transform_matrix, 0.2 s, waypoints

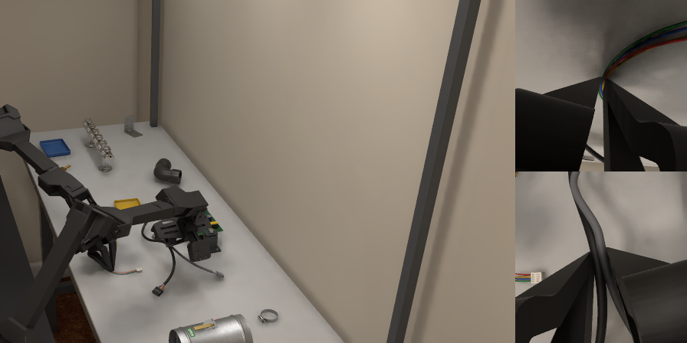R 509 -131 61, -12 50 -86, 99 16 -5, 10. L 358 -119 16, 31 -41 -86, 79 62 -1, 3. Camera -36 -1587 1060, 42 79 -44, 90 -43 9
right matrix: -0.111 0.986 -0.125 0.509 0.854 0.158 0.495 -0.131 0.508 -0.052 -0.860 0.061; gripper: 0.010
left matrix: -0.535 0.787 0.307 0.358 0.673 0.617 -0.407 -0.119 -0.510 -0.011 -0.860 0.016; gripper: 0.003

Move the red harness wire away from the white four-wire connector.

right matrix: -0.108 0.987 -0.123 0.509 0.854 0.155 0.497 -0.131 0.509 -0.051 -0.859 0.062; gripper: 0.001
left matrix: -0.534 0.786 0.311 0.358 0.672 0.618 -0.407 -0.118 -0.512 -0.009 -0.859 0.021
